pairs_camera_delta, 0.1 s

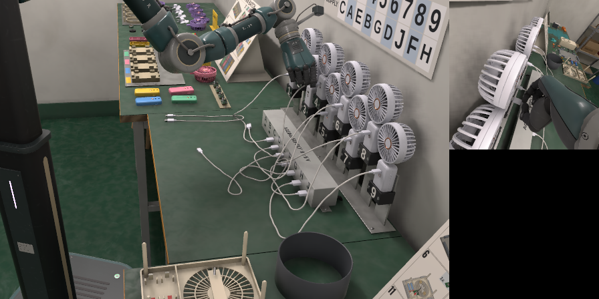R 240 -177 1260, 29 79 54, 17 52 -84, 0, tips 14 39 107, 19 53 109, 7 45 63, -10 43 56, -22 42 51. Base. Camera 1470, 4 -86 -51

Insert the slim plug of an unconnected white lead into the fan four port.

position x=+7 y=-3 z=+1 rotation rx=+0.1 ry=-0.1 rz=-0.4 thumb thumb_x=+8 thumb_y=+24 thumb_z=-17 index index_x=+6 index_y=-23 index_z=-20 middle middle_x=+0 middle_y=+0 middle_z=+1 ring ring_x=+0 ring_y=+0 ring_z=+0 little little_x=+0 little_y=+0 little_z=+0 | base forward=+0 left=+0 turn_left=+0.0
